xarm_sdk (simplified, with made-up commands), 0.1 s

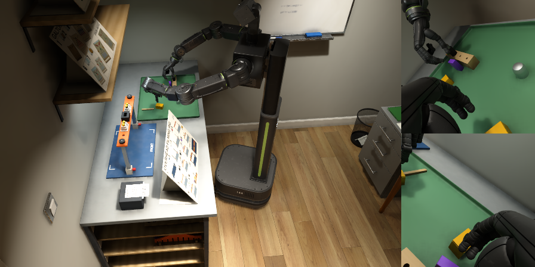R 621 -87 74, -13 21 -97, 84 54 0, 22, tips 13 22 105, 20 57 105, 5 57 105, -8 34 56, -18 33 49. L 597 159 83, -1 0 -100, -8 100 0, 43, tips 13 -12 105, 20 -67 106, 6 -67 106, -8 -34 55, -18 -33 50. Base. Camera -185 1690 1386, 23 -69 -69, -95 -30 -2
right.set_servo_cartesian([620.9, -87.2, 74.4, -180.0, -14.2, 122.8])
right.set_gripper_position(228)
right.move_thumb(12.8, 22.4, 104.6)
right.move_index(19.9, 56.5, 105.3)
right.move_middle(5.0, 56.5, 105.1)
right.move_ring(-8.4, 33.7, 55.6)
right.move_little(-18.3, 33.4, 49.4)
left.set_servo_cartesian([597.2, 158.7, 82.8, 179.8, -0.4, -175.5])
left.set_gripper_position(451)
left.move_thumb(12.7, -11.5, 104.5)
left.move_index(19.7, -66.8, 105.6)
left.move_middle(5.6, -67.0, 105.6)
left.move_ring(-8.3, -33.7, 55.1)
left.move_little(-18.2, -33.2, 49.6)
base.move(0.0, 0.0, 0.0)

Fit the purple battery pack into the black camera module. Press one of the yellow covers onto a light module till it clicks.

right.set_servo_cartesian([620.9, -87.0, 74.5, -180.0, -14.1, 122.8])
right.set_gripper_position(229)
right.move_thumb(13.0, 22.5, 104.6)
right.move_index(19.7, 56.9, 105.3)
right.move_middle(5.1, 56.9, 105.1)
right.move_ring(-8.4, 33.7, 55.8)
right.move_little(-18.1, 33.4, 49.4)
left.set_servo_cartesian([598.8, 156.8, 54.9, 179.8, 0.0, -177.7])
left.move_thumb(13.1, -11.5, 104.5)
left.move_index(19.6, -66.3, 105.5)
left.move_middle(5.6, -66.3, 105.5)
left.move_ring(-8.3, -33.7, 54.5)
left.move_little(-18.1, -33.2, 49.7)
